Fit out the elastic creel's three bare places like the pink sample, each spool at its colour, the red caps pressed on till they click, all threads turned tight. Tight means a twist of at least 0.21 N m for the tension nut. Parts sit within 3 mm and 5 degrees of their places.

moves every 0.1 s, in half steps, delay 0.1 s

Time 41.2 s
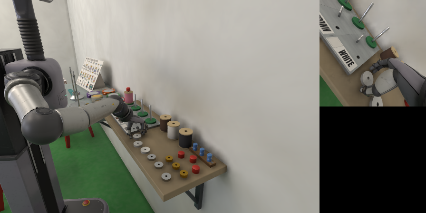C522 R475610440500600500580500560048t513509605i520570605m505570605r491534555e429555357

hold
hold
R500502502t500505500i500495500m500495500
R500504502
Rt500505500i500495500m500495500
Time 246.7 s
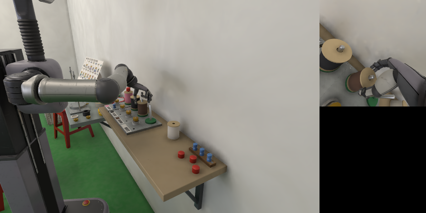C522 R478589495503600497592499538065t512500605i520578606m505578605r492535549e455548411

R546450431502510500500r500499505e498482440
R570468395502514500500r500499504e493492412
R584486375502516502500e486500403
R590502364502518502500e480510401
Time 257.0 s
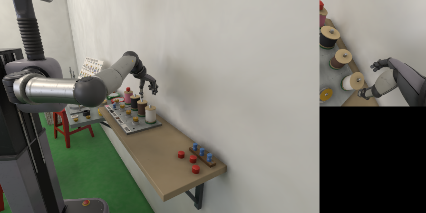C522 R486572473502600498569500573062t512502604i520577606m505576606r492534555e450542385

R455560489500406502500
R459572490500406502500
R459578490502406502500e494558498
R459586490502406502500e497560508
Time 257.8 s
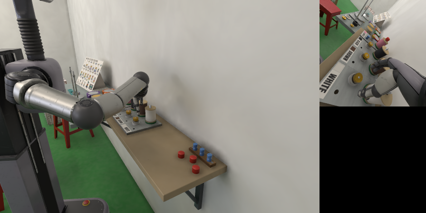C522 R472596468500600500468500595062t512502604i520577606m505576606r492534555e447561383

hold
R496514500
hold
hold
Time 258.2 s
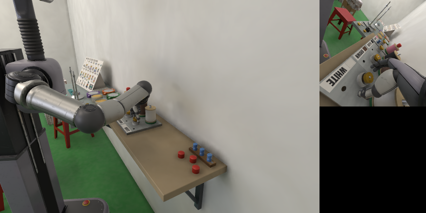C522 R471603468500600500456500590062t512502604i520577606m505576606r492534555e447563384

hold
hold
R498498502500504500500t500505500i500497500m500495500
R498498502500506500500
Rt500505500i500497500
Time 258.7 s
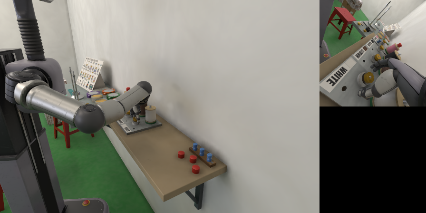C522 R471603468500600500457500590059t512503604i520576606m505574606r492534555e447563384

Rt500505500i500496500m500495500
Rt500505500m500495500
Rt500505500i500496500m500495500
Rt500504500i500496500m500495500
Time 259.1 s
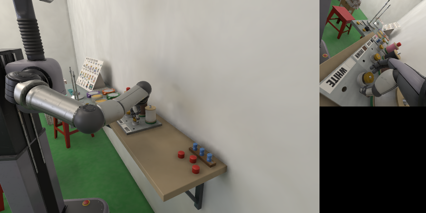C522 R471603468500600500459500591047t513510604i520571606m505568606r492534555e447563384

Rt500504500i500496500m500494500
Rt500504500i500496500m500494500
Rt500504500i500495500m500494500
Rt500504500i500495500m500494500
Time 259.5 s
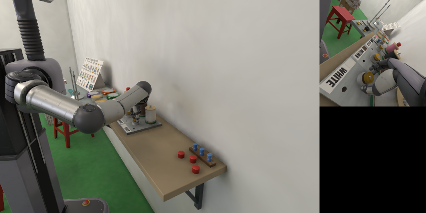C522 R471603468500600500459500591038t513514604i520567606m505562606r492534555e447563384

Rt500504500i500494500m500494500
Rt500504500i500494500m500494500
Rt500504500i500494500m500499500
Rt500504500i500494500m500500499
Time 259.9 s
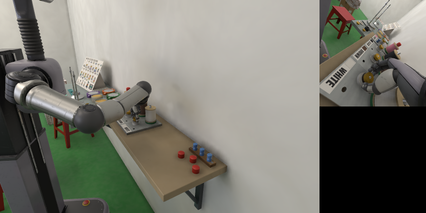C522 R471603468500600500459500591028t513518604i520560606m505556606r492534555e447563384

Rt500504500i500493500
Rt500505500i500493499
Rt500505500i500499499
Rt501510497i499493497m500494498
R500498500500506500500t502521493i498487496m500489496r500500498
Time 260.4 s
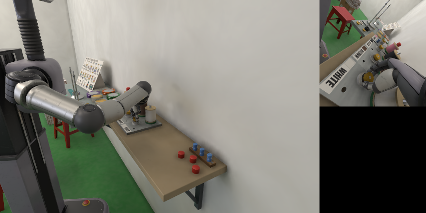C522 R471603468500600500459500591023t513521605i521556606m505557605r492534555e447563384

R498498502500528500500t503529487i497482494m500485494
R498498502500552500500i497482494r500500497e486496469
R498498502500572498500t504529488i497482494m499486494
R498498502500580498500t505522492i497486496m499489496r500500498e482492461
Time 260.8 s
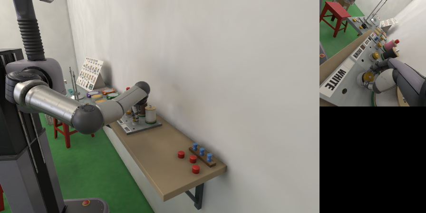C522 R471603468500600500475500597018t510524604i521554605m506555605r492534553e446562380

R500498502500584500500r500500498
R500498502500584500500t510525490i496486495m499488495r500500498e486494473
R502498500502586500500t513528489i497485495m499486494r500500498
R502498500502582500500t515529488i497484494m499485493r500500498
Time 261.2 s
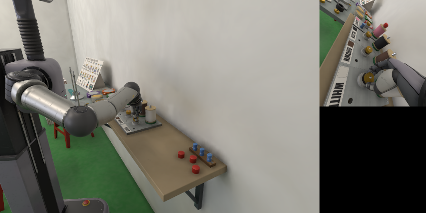C522 R471603468500600500514500599017t505524603i521553605m506555605r492534551e444561376

R502498500502562500500t518529488m499484493r500501498
Rt519528488
Rt521527488i494484493
hold
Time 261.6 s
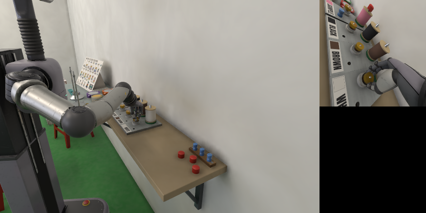C522 R471603468500600501548499588014t502526602i523552605m506554605r492534548e443561374

Rt512525490i495484494m498489495r499501499
hold
R488496505498498500500t509522491i499485494m499493496r500501500
R490498503498494500500t509508497i499494497m500501499r500499503
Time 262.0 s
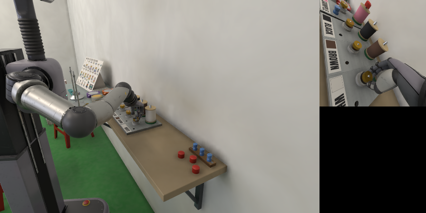C522 R472603468500600501550499586011t504529602i520554606m505550603r491536547e443561374

R490498503498490500500t507493501i500505499m501509501r501498506
R490496505500486502500t506488502i500508500m500512502r500498506
R490496505500482502500t508487503i500508500m500512502r500500505e500502502
R494498504500478500500t509489502m500506501r500500503e500502502
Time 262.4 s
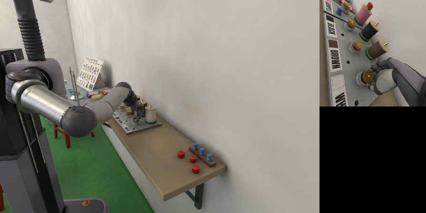C522 R471603468500600500547500588022t506523603i520558605m505557604r492534552e443560374

R498500502500474500500t504496501i500502500
R500500502500468500500t501500500m500499500
R500500502500460500500i500499500
R498500502500446500500e504502508
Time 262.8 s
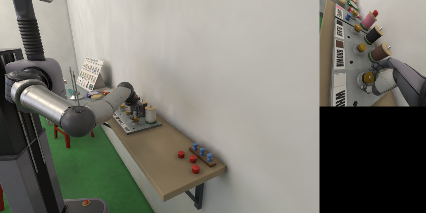C522 R471603468500600500532500595036t513515605i520563605m505563605r492534555e443560375

R498498502500436500500
R498498502500430500500
R500498502500428500500e516510533
R500498502500428500500
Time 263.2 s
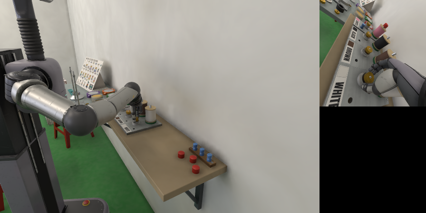C522 R471603468500600500498500600034t513516605i520563605m505562605r492534555e445561378

R498498502500438500500
hold
hold
R498500500500494500500
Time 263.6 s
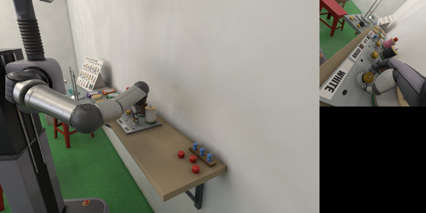C522 R471603468500600500469500595034t513516605i520563605m505562605r492534555e447562382

hold
R498500502
Rt500504500i500496500m500496500
R498498502500504498500t500505500i500495500m500495500
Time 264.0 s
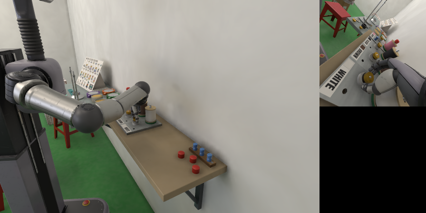C522 R471603468499600500466500594034t513516605i520563605m505562605r492534555e447562382

R498498500500506498500i500495500m500495500
Rt500505500i500495500m500495500
R498498500500504500500t500505500i500495500m500495500
Ri500495500m500499500
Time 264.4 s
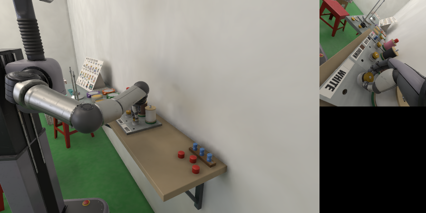C522 R471603468500600500469500595023t513521605i520557606m505557606r492534555e447561381

Rt500506498i499497499m500497498
Rt501517494i498492497m500492496r500500498
R498500500500502500500t503528489i498487495m499487494
R498498502500518500500t504529488i498485495m499486494r500500497
R498498502500538500500i498485495m499486494e489500479
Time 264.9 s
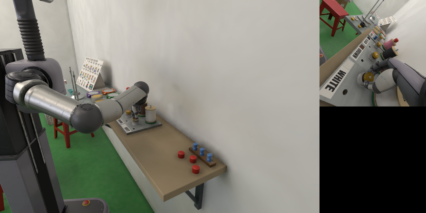C522 R471603468500600500469500595020t512523604i520556605m505556605r492534554e446561381

R498498502500552500500t504528488r500500498
R498498502500558500500r500500498
R500498502500560500500t507528488r500500498
R500498502500558500500e491492481
